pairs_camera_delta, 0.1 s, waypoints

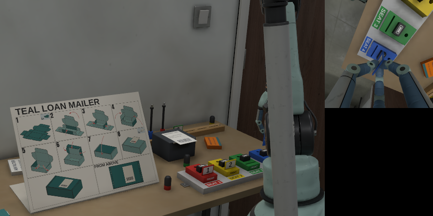R 368 86 1707, -6 95 29, -57 -27 78, 0, tips 0 -9 147, 6 5 146, -5 5 146. Base. Camera 702, 5 -95 -30

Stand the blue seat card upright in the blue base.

position x=+16 y=+25 z=+1 rotation rx=+0.4 ry=+0.2 rz=-0.5 grip=+9 thumb thumb_x=+0 thumb_y=+16 thumb_z=-9 index index_x=-19 index_y=-12 index_z=-14 middle middle_x=+18 middle_y=-12 middle_z=-14 | base forward=+1 left=+0 turn_left=+0.0
